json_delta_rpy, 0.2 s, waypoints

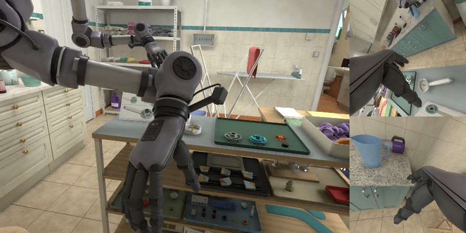R 275 -593 215, 22 -23 -95, -77 -64 -2, 96, tips 15 -12 123, 26 105 124, 5 106 125, -16 106 122, -40 102 103. L 378 220 319, 32 -2 -95, -23 97 -10, 96, tips 15 12 123, 26 -105 124, 5 -106 125, -16 -106 122, -40 -102 103. Base. Camera 202 -862 459, 23 92 -33, 97 -23 3

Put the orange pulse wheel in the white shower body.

{"right": {"position": {"x": 0.8, "y": 0.3, "z": 0.3}, "rotation": {"roll": 0.1, "pitch": -0.2, "yaw": 0.1}, "thumb": {"thumb_x": 0.0, "thumb_y": 0.1, "thumb_z": 0.0}, "index": {"index_x": 0.0, "index_y": -0.1, "index_z": 0.0}, "ring": {"ring_x": 0.0, "ring_y": -0.1, "ring_z": 0.0}}, "left": {"position": {"x": 0.7, "y": 0.2, "z": 0.1}, "rotation": {"roll": 0.2, "pitch": 0.0, "yaw": 0.0}, "thumb": {"thumb_x": -0.1, "thumb_y": -0.1, "thumb_z": 0.0}, "index": {"index_x": 0.0, "index_y": 0.1, "index_z": 0.0}, "middle": {"middle_x": 0.0, "middle_y": 0.1, "middle_z": 0.0}, "little": {"little_x": 0.0, "little_y": 0.1, "little_z": 0.0}}, "base": {"forward": -7.4, "left": -46.7, "turn_left": 6.1}}
